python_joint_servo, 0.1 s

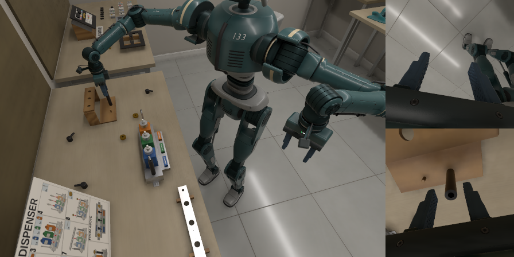R joints 64 76 -80 80 87 -74 34, 423 -521 927, -1 1 -100, -50 -87 0, 40. L joints 122 105 -104 132 -84 108 -150, 258 409 1109, 0 -1 -100, 0 -100 1, 60. Torso joints 484. Base. Camera 771 486 1687, -47 -48 -74, -70 71 -2
right.servo_j([1.113, 1.324, -1.396, 1.402, 1.515, -1.294, 0.595])
right.gripper.move(0.040)
left.servo_j([2.136, 1.831, -1.820, 2.311, -1.462, 1.884, -2.623])
left.gripper.move(0.060)
torso.move(0.484)
base.move(0.000, 0.000, 0.000)

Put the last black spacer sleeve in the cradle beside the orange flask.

right.servo_j([1.090, 1.314, -1.402, 1.389, 1.512, -1.263, 0.593])
